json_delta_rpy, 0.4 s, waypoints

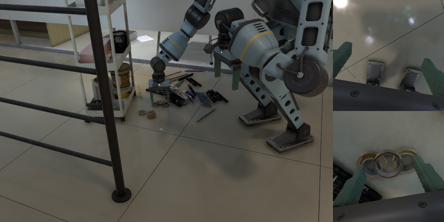R 404 -454 32, -1 0 -100, 95 -31 -1, 75. L 336 99 363, 0 0 -100, 0 -100 0, 110. Camera 866 964 812, -29 -82 -49, -93 35 -4

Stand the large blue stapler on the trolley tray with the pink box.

{"right": {"grip": 1.00}}
